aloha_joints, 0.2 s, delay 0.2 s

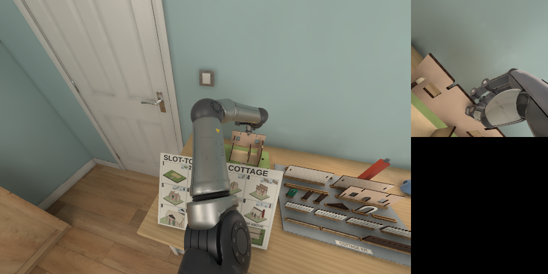R joints -40 126 77 83 96 -43 -67, 0 -722 154, -1 -3 -100, 1 -100 3, 0, tips 13 34 104, 22 44 105, 3 44 105, -9 37 47. Torso joints 747. Base. Head -75 40. Camera 72 -84 630, 20 -74 -64, -96 -27 0
[-0.702, 2.200, 1.353, 1.447, 1.668, -0.746, -1.175, 0.00, 0.013, 0.034, 0.104, 0.022, 0.044, 0.105, 0.003, 0.044, 0.105, -0.009, 0.037, 0.047, 0.747, 0.000, 0.000, 0.000, -1.301, 0.698]

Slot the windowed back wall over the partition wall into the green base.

[-0.696, 2.184, 1.371, 1.441, 1.677, -0.726, -1.191, 0.00, 0.016, 0.060, 0.090, 0.017, 0.032, 0.099, 0.004, 0.032, 0.099, -0.009, 0.037, 0.047, 0.747, 0.000, 0.000, 0.000, -1.299, 0.699]
